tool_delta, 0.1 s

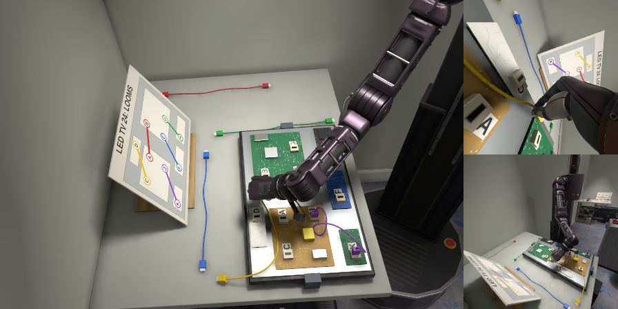R 19 962 627, -3 85 53, -100 -1 -3, 0, tips 13 33 105, 14 45 106, 6 38 53, -8 36 47, -18 35 43. Base. Camera 1040, -5 78 63, 100 6 0

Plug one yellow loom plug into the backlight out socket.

R510500511500499498501t502522490i504478490m500499501r500499500l501499501 B500500500
